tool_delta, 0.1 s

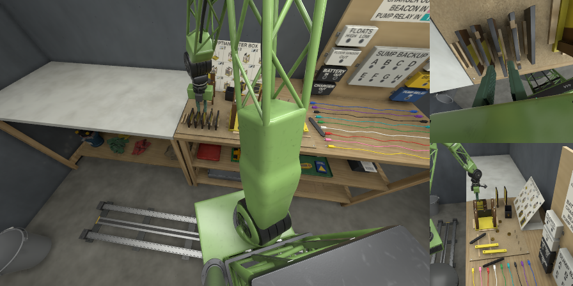R -66 505 578, 0 100 0, 99 0 -14, 24. Camera 599, 0 81 59, 100 0 0

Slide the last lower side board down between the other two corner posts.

R500500502
